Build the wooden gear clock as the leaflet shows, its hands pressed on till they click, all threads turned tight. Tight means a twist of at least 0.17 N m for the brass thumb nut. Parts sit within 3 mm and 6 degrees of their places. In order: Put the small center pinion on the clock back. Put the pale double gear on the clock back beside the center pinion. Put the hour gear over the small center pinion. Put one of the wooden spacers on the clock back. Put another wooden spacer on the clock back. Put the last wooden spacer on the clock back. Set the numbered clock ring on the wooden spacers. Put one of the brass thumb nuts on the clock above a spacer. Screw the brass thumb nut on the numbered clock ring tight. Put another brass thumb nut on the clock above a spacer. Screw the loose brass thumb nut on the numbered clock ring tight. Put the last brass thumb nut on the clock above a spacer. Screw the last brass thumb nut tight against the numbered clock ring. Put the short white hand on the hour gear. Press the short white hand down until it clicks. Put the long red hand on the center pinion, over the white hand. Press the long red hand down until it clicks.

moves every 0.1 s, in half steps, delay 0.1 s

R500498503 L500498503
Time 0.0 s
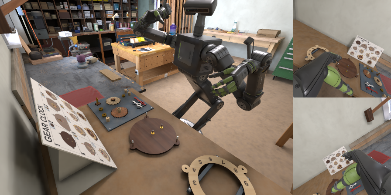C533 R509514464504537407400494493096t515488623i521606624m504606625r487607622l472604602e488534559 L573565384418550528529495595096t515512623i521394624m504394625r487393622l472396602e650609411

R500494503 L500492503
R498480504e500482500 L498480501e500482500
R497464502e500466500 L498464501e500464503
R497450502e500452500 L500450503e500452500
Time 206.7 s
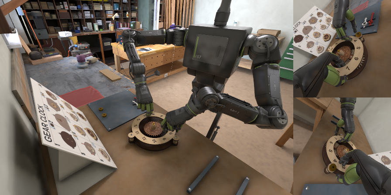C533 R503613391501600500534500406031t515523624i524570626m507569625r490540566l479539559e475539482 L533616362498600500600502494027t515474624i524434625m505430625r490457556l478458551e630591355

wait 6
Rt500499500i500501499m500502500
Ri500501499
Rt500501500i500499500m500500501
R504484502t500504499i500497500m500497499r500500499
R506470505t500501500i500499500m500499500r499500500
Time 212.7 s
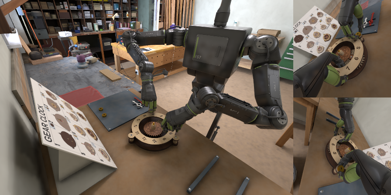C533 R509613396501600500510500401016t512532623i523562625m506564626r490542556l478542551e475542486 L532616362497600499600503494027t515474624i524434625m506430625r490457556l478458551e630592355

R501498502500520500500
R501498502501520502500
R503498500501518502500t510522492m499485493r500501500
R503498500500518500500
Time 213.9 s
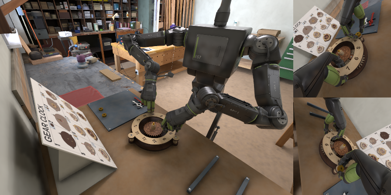C533 R509613396500600500484500401016t513532623i524562625m506564625r490543556l478542551e476545485 L532616362497600499600503494027t516474624i524434625m506430625r490457556l478458551e630592355

R504498502500508500500
R504498502500506500500
R503498500502508499500
R501498502500508500500t511522492m499485493
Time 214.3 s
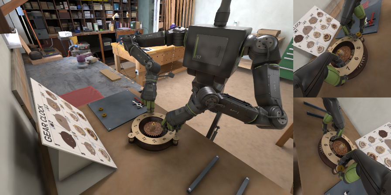C533 R509613396501600500479500402016t513532623i524562625m506564625r490543556l478542551e476546484 L532616362497600499600503494027t515474624i524434625m506430625r490457556l478458551e630592355

R501498502500508500500
R501498502500508500500 Lt504483495m499512495
R501498502500508500500
R501498502501506502500t502520492m499485493
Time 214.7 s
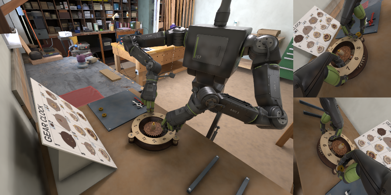C533 R509613396501600500475500403014t520533623i523561624m506564625r490543556l478542551e476547484 L532616362497600499600503494027t515474624i524434625m506430625r490457556l478458551e630592355

R500496503501506502500t496515494m499484493
R500496503500508500500t493512495
R499498506500512500500t492509497i499492498m501487495
R499500506501518502500t492509497m501487495
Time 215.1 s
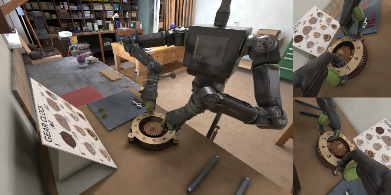C533 R509613395501600499469500405000t526545619i522557623m505562625r490543556l478542551e476548483 L532616362497600500600503494027t516473624i524433625m506430625r490457556l478458551e630592356

R499500506501520502500i499493498m500486495
R499502506501520502500t493510496i499492497m499485494
R499502506501520502500t494512495i499491497m499483493 Lt504485496
R499502506503520500500
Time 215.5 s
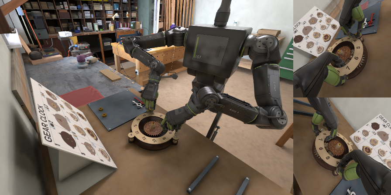C533 R510613395501600499458499409000t525545620i522556624m506563626r490543556l478542551e476549481 L532616363497600500600503493027t516473624i524433625m506430625r490457556l478458551e630592356

R499502506503518500500
R499504506501518502500
R500504507501520502500i499491497e501502484
R499502508503520500500t494511495m500484493
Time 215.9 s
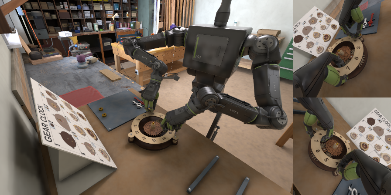C533 R510613395500600499445499416000t524546619i523555624m505561626r490543556l478542551e477551477 L532616363497600500600503493027t516473624i524433625m507430625r490457556l478458551e629592356

R499502508503512500500
Rt494512495i498491496m500484493
hold
Rm499484493
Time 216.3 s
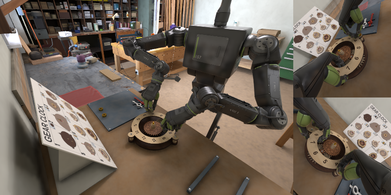C533 R510612395501600499440500420000t524546620i523555624m507561626r490543556l478542551e477551475 L532616363497600500600503493027t516473624i524433625m507429625r490457556l478458551e629592356

R501498502500500500500i499490496
hold
Rt494513495m499484493
hold
Rt495513494m500486493
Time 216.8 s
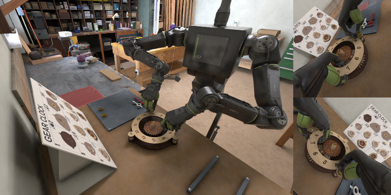C533 R510612394501600499440499420000t524547621i524556625m505557626r490543556l478542551e477551475 L532616363497600500600503493027t516473624i524433625m507429625r490457556l478458551e630592356

Rt494507496i498493497m501490494r500499501l500500501
Rt492492502i500504500m501502498r500498503l500500503
Rt491479503i501513501m500511499r500497506l500499505
Rt491476504i501514501m500512500r500498508l501498506
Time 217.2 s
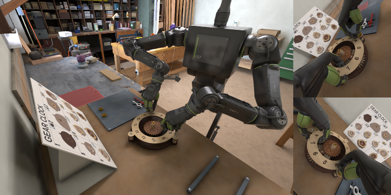C533 R510612394501600498440499420002t523544620i524561625m506561624r490541560l478541554e477551475 L532616363497600500600503493027t516473624i524433625m507429625r490457556l478458551e630592356

Rt489474504i500509501m500510501l501498505
Rt489478503m500504501r500501503
Rt496493501m500501500r500500502
Rt501503500r500500501l500500501
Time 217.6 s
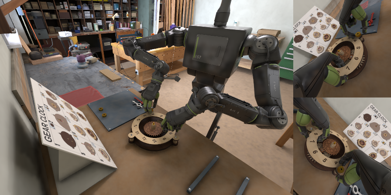C533 R509613395501600499440500420038t512517625i524570626m506570625r490540566l479539559e477551475 L532616362497600499600503494027t515474624i524434625m506430625r490457556l478458551e630592355

Rt503506500
Rt502505500
hold
Lt503484496
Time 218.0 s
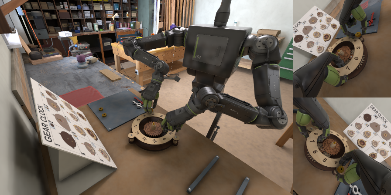C533 R510613395501600499440500420032t515523625i524570626m506570625r490540566l478539560e477551475 L533616362497600499600503494027t515474624i524434625m506430625r490457556l478458551e630592355

hold
hold
hold
hold
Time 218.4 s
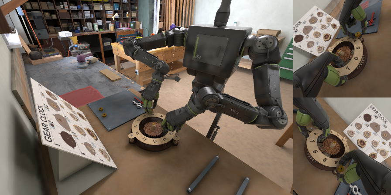C533 R510612395501600499440500420031t515524625i524570626m506570625r490540566l478539560e477551475 L533616362497600499600503494027t515474624i524434625m506431625r490457556l478458551e630592355

hold
hold
hold
hold
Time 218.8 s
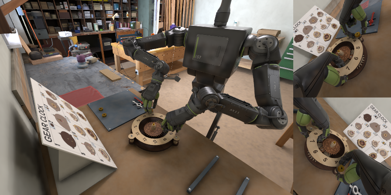C533 R510612395501600499440500420031t515524625i524570626m506570625r490540566l478539560e477551475 L533616362497600499600502494027t515474624i523434625m506431625r490457556l478458551e630592355

R501500504501482502500
R500504507501458502500
R499502508500438500500m500499500
R499500506502424499500e492462546
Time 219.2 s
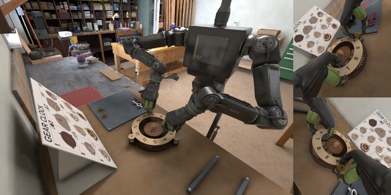C533 R509613396500600500457500410032t515524625i524570626m506571625r490540566l478539560e477550479 L533616362497600499600503494027t515474624i523434625m506431625r490457556l478458551e630592355

R501500504502416499500
R504498502499418498500e496446508
R503496500497430500500m501498500
R500496500497446500500
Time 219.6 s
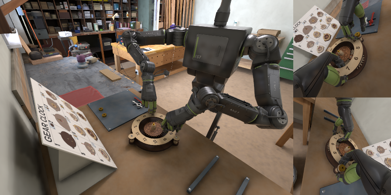C533 R509613396500600500520500402031t515524625i524570626m506570625r490540566l478539560e475538485 L533616362498600499600502494027t515474624i523434625m506431625r490457556l478458551e630591356

R500498500499468498500
Rm500499500
hold
Rm499500500
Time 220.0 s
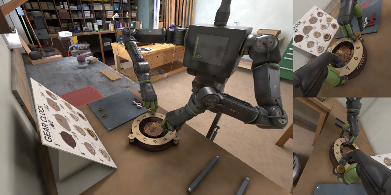C533 R509613396501600500533500406031t515524625i524570626m506570626r490540566l478539560e475536484 L533616362497600499600502494027t515474624i523434625m506431625r490457556l478458551e630591356

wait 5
R499498498
R496498495t500506500i500493500m500494500
hold
Rt500506500i500493500m500494500
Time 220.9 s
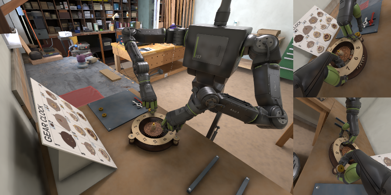C533 R508613396501600500533500406022t515528625i524565626m506566626r490540566l478539560e475536484 L533616362498600499600502494027t515474624i523434625m506431625r490457556l478458551e630591356

Rt500505499i500493499m500499499
R501498502t500501499i500497499m500498499
Rt501509497i499494498m500494497r500500499l501500499
Rt502517495i498491497m500490496r500500497l501500497
hold
